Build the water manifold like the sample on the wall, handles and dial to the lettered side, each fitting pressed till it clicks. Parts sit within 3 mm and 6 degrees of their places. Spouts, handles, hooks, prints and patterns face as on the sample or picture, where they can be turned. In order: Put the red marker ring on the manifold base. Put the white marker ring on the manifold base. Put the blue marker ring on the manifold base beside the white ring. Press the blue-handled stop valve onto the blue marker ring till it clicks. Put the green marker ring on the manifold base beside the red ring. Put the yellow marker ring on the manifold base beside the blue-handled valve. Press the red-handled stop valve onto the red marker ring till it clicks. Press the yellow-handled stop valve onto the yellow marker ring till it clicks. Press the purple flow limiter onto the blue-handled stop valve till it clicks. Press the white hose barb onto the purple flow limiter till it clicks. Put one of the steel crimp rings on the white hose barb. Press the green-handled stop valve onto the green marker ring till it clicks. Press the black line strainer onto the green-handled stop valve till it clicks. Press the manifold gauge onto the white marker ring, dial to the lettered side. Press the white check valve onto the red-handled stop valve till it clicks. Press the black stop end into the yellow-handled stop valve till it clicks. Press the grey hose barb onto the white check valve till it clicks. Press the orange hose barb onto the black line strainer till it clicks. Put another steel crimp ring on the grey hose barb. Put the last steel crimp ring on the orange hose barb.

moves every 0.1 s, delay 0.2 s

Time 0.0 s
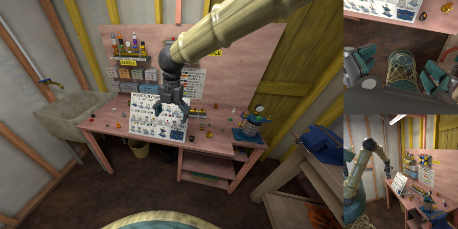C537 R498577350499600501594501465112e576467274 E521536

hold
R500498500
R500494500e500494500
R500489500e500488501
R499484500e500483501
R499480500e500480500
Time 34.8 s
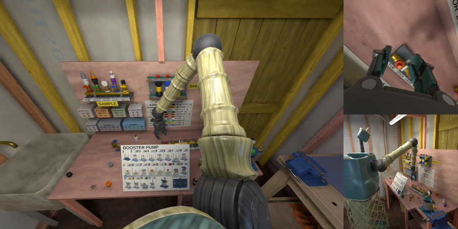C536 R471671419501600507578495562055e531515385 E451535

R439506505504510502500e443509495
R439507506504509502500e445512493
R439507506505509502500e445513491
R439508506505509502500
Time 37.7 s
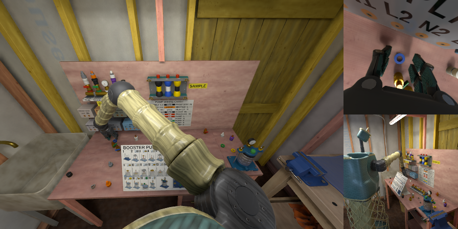C536 R365690429499596530600498508055e444556366 E451535

R501522503e506528509
R500517500e501519504
R500510499
R500504500
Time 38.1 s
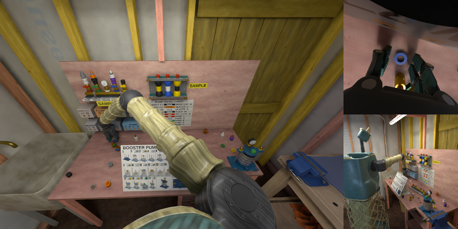C536 R366697429500599511600500503056e450569372 E451535

hold
hold
R500500500
R500500500500500500460
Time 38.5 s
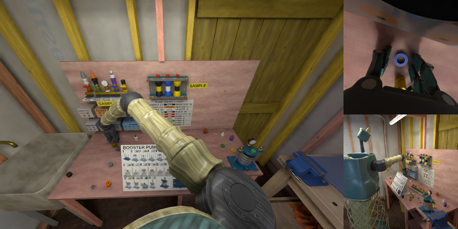C536 R366700429500599511600500503056e450572373 E451535

R500500500500500500460
R500500500500500499460
R501501500500500499464
R500500499
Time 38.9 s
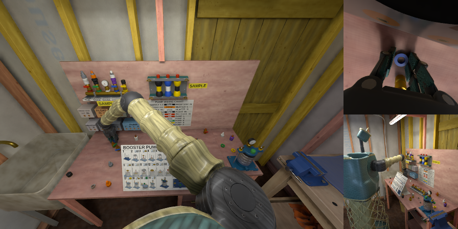C536 R366699429499599511600500503031e450572374 E451535

R500494499
R501486498
R506472496
R514461494
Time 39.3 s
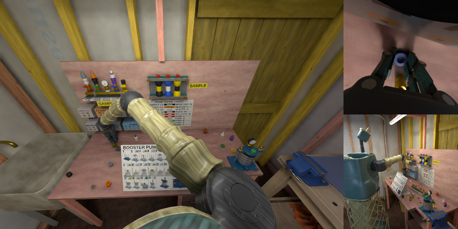C536 R366698429500599511600500503030e450571373 E451535

R532461494e527448509
R549469494e537447512
R558477495e540451511
R562483495e540457509
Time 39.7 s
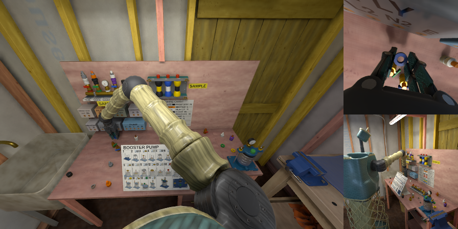C536 R376683427500599512600500503030e457554376 E451535

R562486494e540462508
R562488494e539466506
R563491495e539470505
R564493496e539474504
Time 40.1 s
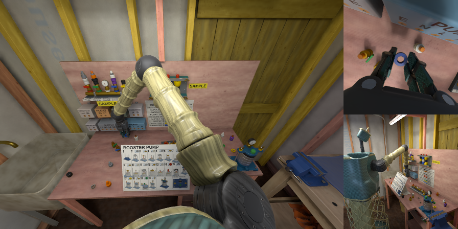C536 R403676425499599512600501503030e474534379 E451535

R564494496e539475502
R563495495e538478501
R563495495e538480501
R563496496
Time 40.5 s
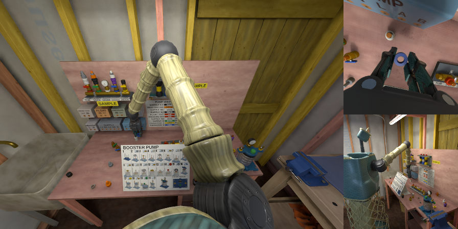C536 R431673423499599511600500503030e491521381 E451535

R563497496
R563498496
R563499496e539488499
R563499496e541490499
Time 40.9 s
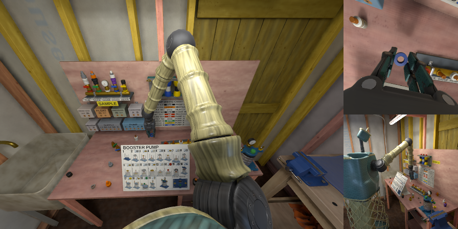C536 R459672421499599511600500503030e507512380 E451535

R564500496
R563501496
R562501496
R562501496e541496496
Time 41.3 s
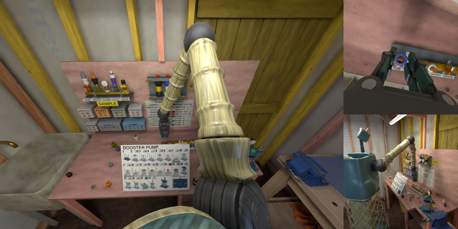C536 R487672420499599511600500503030e524507379 E451535

R562503496e544500497
R562504497500500500500e540500496
R555505497
R546505498
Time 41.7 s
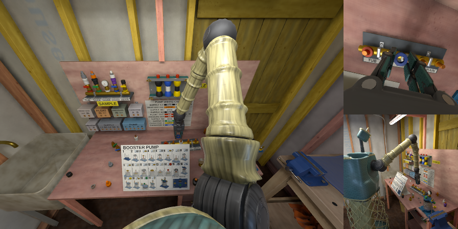C536 R514673418499599511600500503030e543505378 E451535

R532505499
R518505499
R507503500
hold
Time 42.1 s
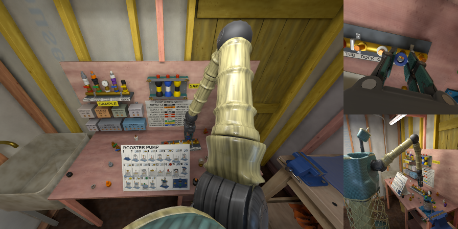C536 R533676418499599511600501503030e556506376 E451535

R500499500
hold
hold
hold
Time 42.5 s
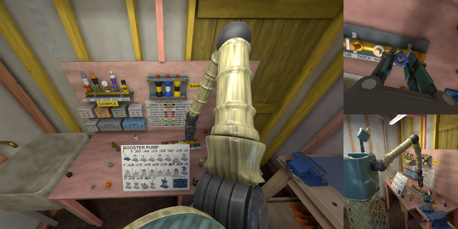C536 R534677418500599511600500503030e556507377 E451535

R498500499
hold
R499499499
hold
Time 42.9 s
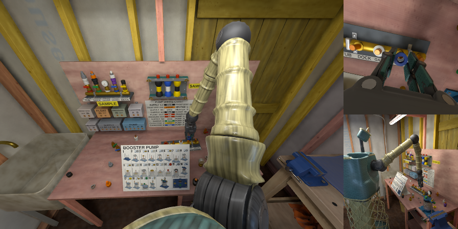C536 R534677418500599511600500503030e556507377 E451535

hold
R499503500
R499506500
R500507500
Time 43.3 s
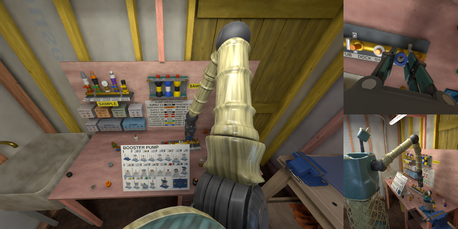C536 R533677418500599511600500503030e555507377 E451535

R500506499
R500506499
R499506499e501505503
R499508499e500507504
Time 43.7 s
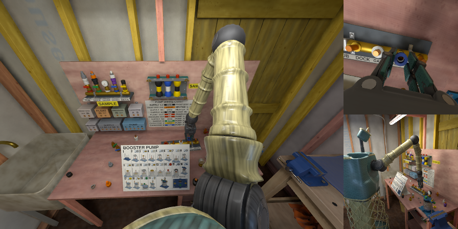C536 R533680418500599511600500503030e553509378 E451535

R500509499e492507506
R500510499e491508507
R500509499e490507506
R500507500e490506505
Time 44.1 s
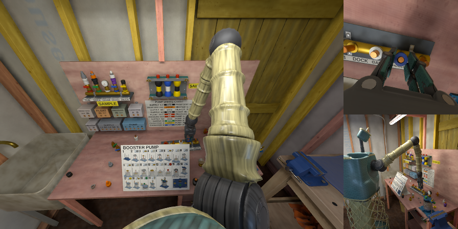C536 R533684418500599511600500503030e551511381 E451535

R500505500e493505504
Re496502502
R499501499e498501500
R500500499e500501500
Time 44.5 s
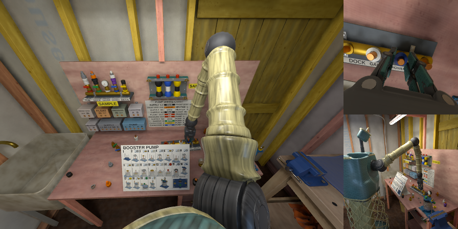C536 R534688418500599511600500503030e547514383 E451535

Re501500500
Re500500500
Re500500500
Re499500500
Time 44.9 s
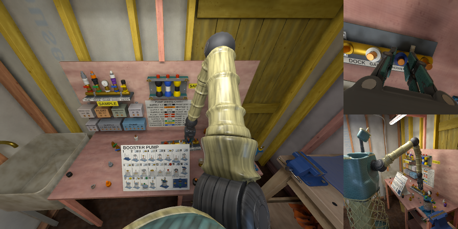C536 R534687418500599511600500503030e547514383 E451535

Re498500501
R500499499500500500526 B500500500
hold
hold
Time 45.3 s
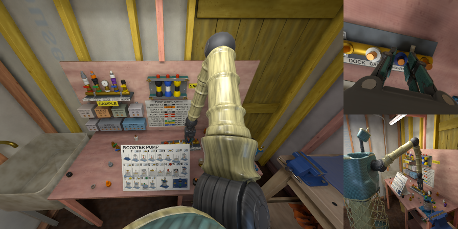C536 R534688418500599511600500503030e547514383 E451535

hold
R499496499
R499489499
R492481497
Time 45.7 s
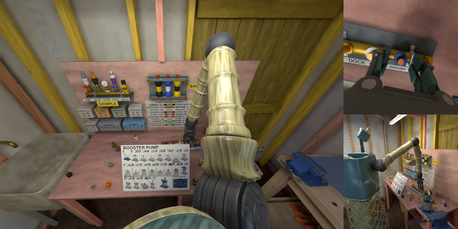C536 R534687418500599511600500503056e547514383 E451535

R479475494
R461477494499499499500e491484490
R445483494499496499500e480491496
R437489494499494499500e472497501
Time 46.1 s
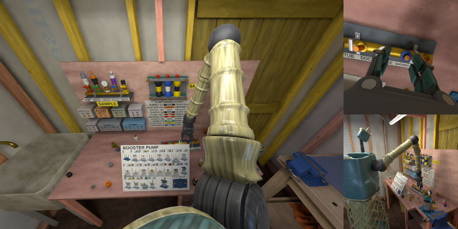C536 R527679416499599511600500503056e548508379 E451535

R435494494499493499500e470501504
R436497494498492500500e472506505
R436498495498491500500e474508506
R435498496499491500500e474511507
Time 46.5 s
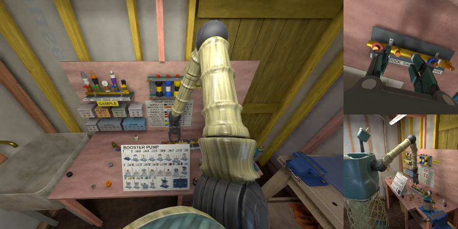C536 R500674414501600510599498513056e536506379 E451535

R434499495499492500500
R434500495498492500500
R435501495498491500500
R436502496499491501500e471518506
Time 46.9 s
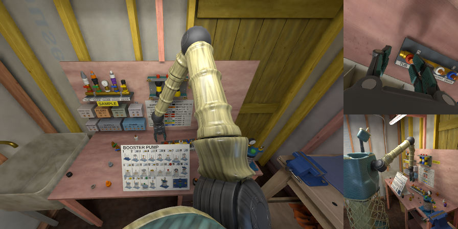C536 R471674411501600507597497526056e522510381 E451535

R435502496499491501500e471520506
R435502495498492501500e468521505
R435503496499492500500e465521503
R435504496499491500500
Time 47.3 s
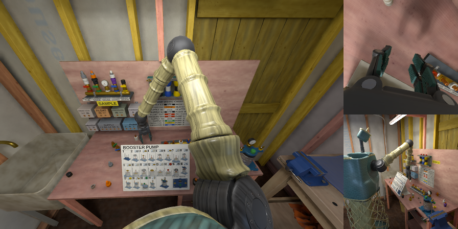C536 R442674409501600505592498539056e508517384 E451535

R435505496499491501500
R435505496499491501500
R436506496499491501500e463529498
R439507496499492501500e466531498
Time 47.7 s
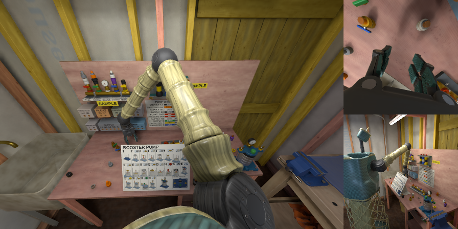C536 R413676407501600503586498550056e491527384 E451535

R446509497499492501500
R459509498499493501500
R475508499500496501500
R488505500500498501500
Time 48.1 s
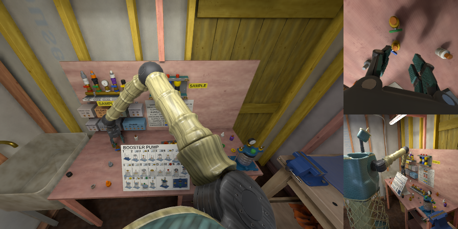C536 R388680405501600500579499561056e475540382 E451535

hold
hold
hold
hold
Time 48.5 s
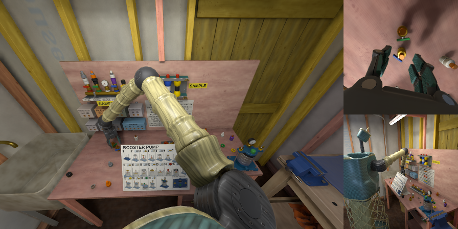C536 R383682405500600500577500563056e470545382 E451535

hold
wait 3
R502503500500507500500
R504507501500513500500
R502513500500510500500
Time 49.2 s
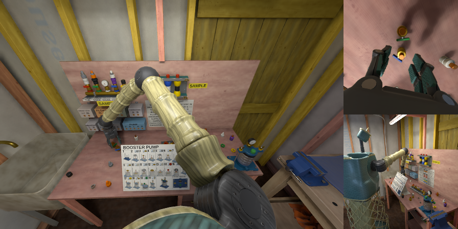C536 R383682405500600500578500562056e470545382 E451535

R501517500
R500515500e498511502
R500509500e499508502
R500504500e499503500
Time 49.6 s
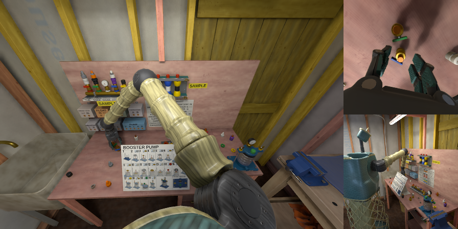C536 R384688405500600500585500552056e468548381 E451535

Re499501500
hold
hold
R501500500501500500460
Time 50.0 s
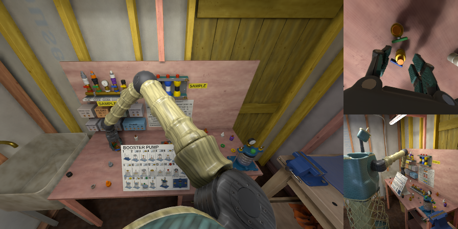C536 R384690405500600500585500553056e468550382 E451535

R500500500501500500460
R500499499500500500460
R500499499500500500460
hold
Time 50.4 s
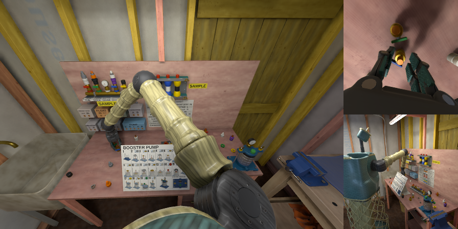C536 R384690405500600500585500552028e467550381 E451535

hold
R500499500
R501494500
R505487500
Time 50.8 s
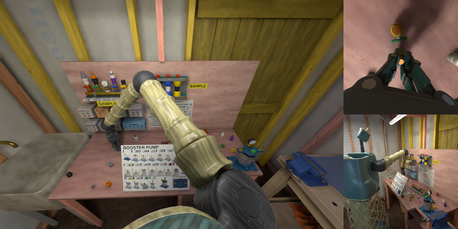C536 R384690405500600500585500552011e467549381 E451535

R521483501
R539482502e532476509
R553483504499501500500e543474512
R560483505499502499500e546472510
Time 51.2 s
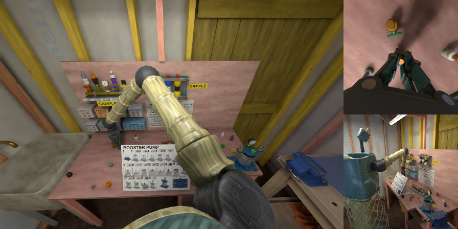C536 R391685406500600501585500553011e471544382 E451535

R563484505499502499500e548473508
R563485504500502499500e549475506
R563485504500502499500
R563485505499502499500
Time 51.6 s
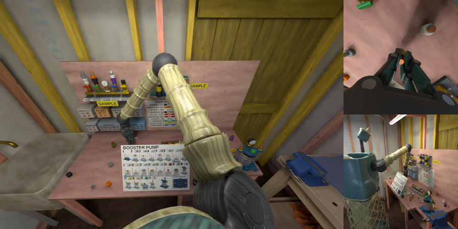C536 R417678408499600500586500550011e491532386 E451535

R563486505499502499500
R564487505500502499500e552482498
R564488505500502499500e554485497
R563488504500502499500e554487495
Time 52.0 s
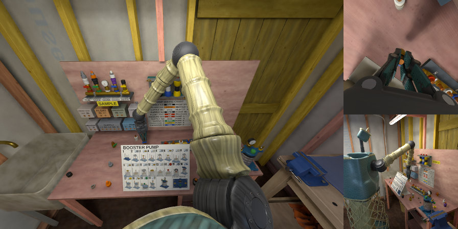C536 R444672411499600500588501548011e514522387 E451535

R563488505500502499500e554488492
R564489505500502499500e555490490
R564490505500502499500e555491488
R564490505500502499500e553492485
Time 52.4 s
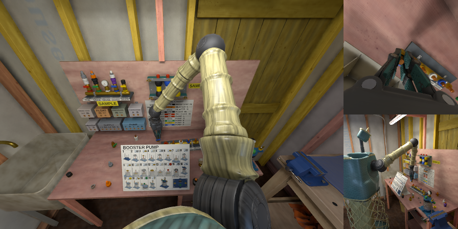C536 R473667413499600500589501545011e539516385 E451535

R564491505500502499500e551493483
R564492506500502499500e548494481
R564495505500502498500e530486480
R563497505500503498500e504476481
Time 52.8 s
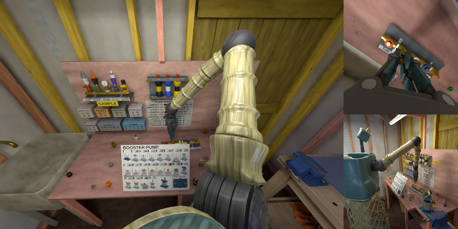C536 R497664415499600500590501543011e564512378 E451535

R557499505e489474486
R548502504500502499500e486482492
R532506502e484491499
R517508501e484498504
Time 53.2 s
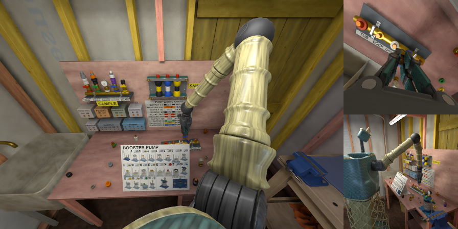C536 R526664417499600500592501540011e570505370 E451535

R507505502e488500504
Re496500502
hold
hold
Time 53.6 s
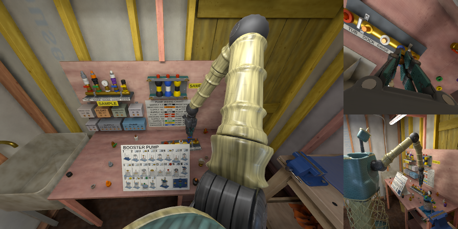C536 R534666418500600500592500539011e566503371 E451535

hold
R499499499
R499499499
R499499499
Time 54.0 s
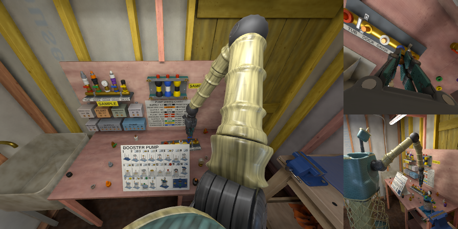C536 R534667418500600500592500539011e565503371 E451535

hold
hold
R498502498500502500500
R498506498500503500500
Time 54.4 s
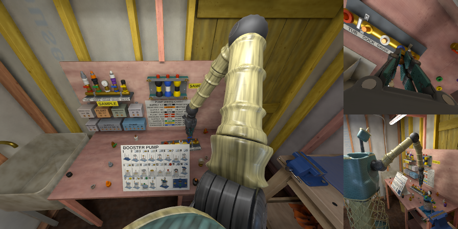C536 R534667418500600500592500539011e565503371 E451535

R499507499
R500506500
R500506499
R500506499
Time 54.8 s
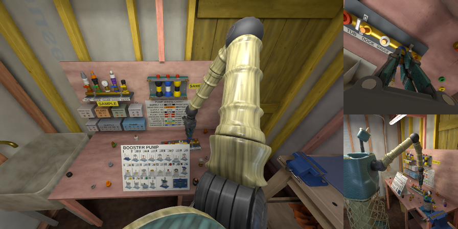C536 R533669418500600500593500537011e563504373 E451535

R500507499
R499509499
R499511499e500509506
R499513499e502511507
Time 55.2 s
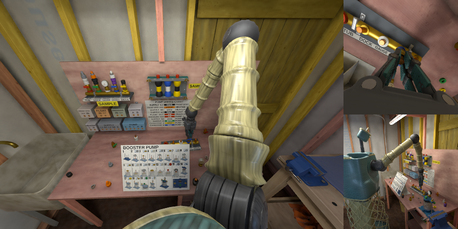C536 R533672418501600500593499537011e561506375 E451535

R499515499e502512507
R499517499e501513508
R499515499e503512507
R499516499e501512507
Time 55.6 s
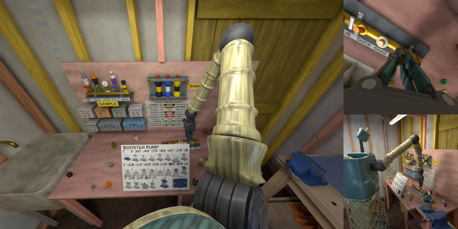C536 R533675419501600501593499537011e559508377 E451535

Re501512507
hold
hold
hold
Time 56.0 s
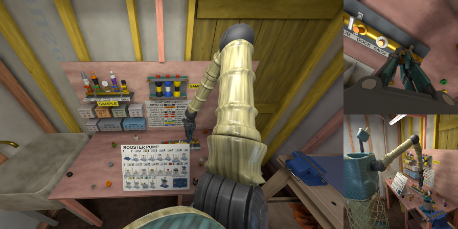C536 R533675419501600501593499537011e559508378 E451535

R499510499
R499504499
R499500499
R499497499
R498496499
